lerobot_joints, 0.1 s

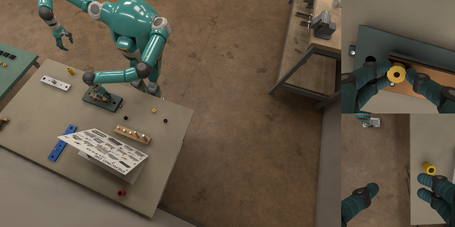R joints 69 116 -43 131 116 -87 39, 294 -372 1069, 1 0 -100, 100 0 1, 53, tips 0 -36 145, 12 34 146, -12 34 146. L joints 94 27 -67 72 -96 92 -15, 526 1 937, 1 -1 -100, 22 -98 1, 17, tips 0 17 145, 12 -17 146, -12 -16 146. Torso joints 470. Base. Camera 879 661 1983, -36 -17 -92, -38 93 -2
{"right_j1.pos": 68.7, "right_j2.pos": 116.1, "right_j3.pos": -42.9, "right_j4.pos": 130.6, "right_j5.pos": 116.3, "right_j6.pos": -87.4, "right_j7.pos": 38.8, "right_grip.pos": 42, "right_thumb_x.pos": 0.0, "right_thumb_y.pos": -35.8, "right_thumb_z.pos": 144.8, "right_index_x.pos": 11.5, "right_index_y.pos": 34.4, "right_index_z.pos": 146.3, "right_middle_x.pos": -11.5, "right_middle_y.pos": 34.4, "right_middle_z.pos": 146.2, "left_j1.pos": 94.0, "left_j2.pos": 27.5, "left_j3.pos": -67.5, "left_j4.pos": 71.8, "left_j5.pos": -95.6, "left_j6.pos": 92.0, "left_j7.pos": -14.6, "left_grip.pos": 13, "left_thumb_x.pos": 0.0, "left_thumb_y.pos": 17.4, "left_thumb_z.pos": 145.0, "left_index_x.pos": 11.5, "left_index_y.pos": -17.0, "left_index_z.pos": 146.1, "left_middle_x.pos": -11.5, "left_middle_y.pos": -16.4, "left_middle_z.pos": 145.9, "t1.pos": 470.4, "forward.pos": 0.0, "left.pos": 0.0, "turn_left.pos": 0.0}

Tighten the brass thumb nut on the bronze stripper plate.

{"right_j1.pos": 68.6, "right_j2.pos": 116.0, "right_j3.pos": -42.9, "right_j4.pos": 130.6, "right_j5.pos": 116.2, "right_j6.pos": -87.4, "right_j7.pos": 38.8, "right_grip.pos": 42, "right_thumb_x.pos": 0.0, "right_thumb_y.pos": -35.7, "right_thumb_z.pos": 144.7, "right_index_x.pos": 11.5, "right_index_y.pos": 35.5, "right_index_z.pos": 146.3, "right_middle_x.pos": -11.5, "right_middle_y.pos": 35.5, "right_middle_z.pos": 146.2, "left_j1.pos": 94.6, "left_j2.pos": 27.5, "left_j3.pos": -68.3, "left_j4.pos": 71.2, "left_j5.pos": -94.5, "left_j6.pos": 91.7, "left_j7.pos": -44.4, "left_grip.pos": 2, "left_thumb_x.pos": 0.0, "left_thumb_y.pos": 4.5, "left_thumb_z.pos": 139.0, "left_index_x.pos": 11.5, "left_index_y.pos": -6.3, "left_index_z.pos": 142.3, "left_middle_x.pos": -11.5, "left_middle_y.pos": -6.5, "left_middle_z.pos": 142.2, "t1.pos": 470.5, "forward.pos": 0.3, "left.pos": 0.0, "turn_left.pos": 0.0}
